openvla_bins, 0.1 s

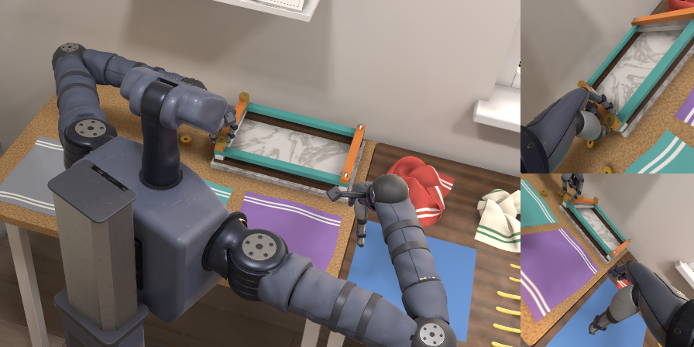R 212 104 1679, -8 72 69, -4 -69 72, 96, tips 15 -12 123, 21 106 124, 4 106 125, -13 107 122, -28 104 102. L -99 -87 1935, -8 72 69, -59 52 -62, 2, tips 2 -36 124, 28 -61 125, 6 -44 70, -10 -42 62, -22 -40 56. Base. Camera 2144, 8 -72 -69

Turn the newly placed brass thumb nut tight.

128 128 128 128 128 128 255 128 128 128 128 128 128 128 128 128 128 128 128 128 128 128 128 128 128 128 128 128 14 128 128 128 129 128 129 128 128 128 128 128 128 128 128 128 128 128 128
